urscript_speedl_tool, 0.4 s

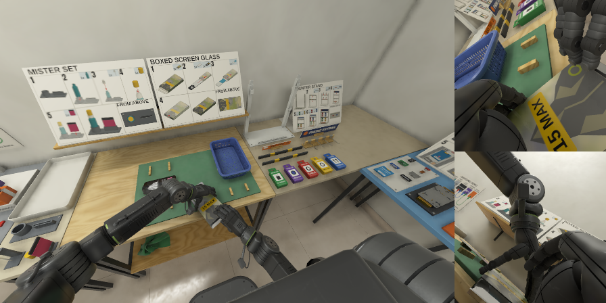R -31 613 243, -62 58 53, -44 -82 37, 45, tips 13 10 105, 18 67 105, 4 68 106, -11 67 103, -23 70 92. L -96 639 321, 4 100 -5, -74 0 -67, 81, tips 12 14 102, 18 -91 103, 3 -89 105, -10 -89 102, -23 -85 87. Base. Camera 663, 0 71 71, 100 0 0

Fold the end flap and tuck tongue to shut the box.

speedl(in_tool([0.000, -0.012, 0.002, 0.00, 0.00, 0.00]), a=5) # right
rq_move(114) # right
set_thumb([0.000, 0.003, 0.000]) # right
set_index([0.000, 0.000, 0.000]) # right
set_middle([0.000, 0.000, 0.000]) # right
set_ring([0.000, 0.000, 0.000]) # right
set_little([0.000, 0.000, 0.000]) # right
speedl(in_tool([0.000, 0.000, 0.000, 0.00, 0.00, 0.00]), a=5) # left
rq_move(16) # left
set_thumb([0.000, 0.000, 0.000]) # left
set_index([0.000, 0.000, 0.000]) # left
set_middle([0.000, 0.000, 0.000]) # left
set_ring([0.000, 0.000, 0.000]) # left
set_little([0.000, 0.000, 0.000]) # left
set_base([0.000, 0.000, 0.000])
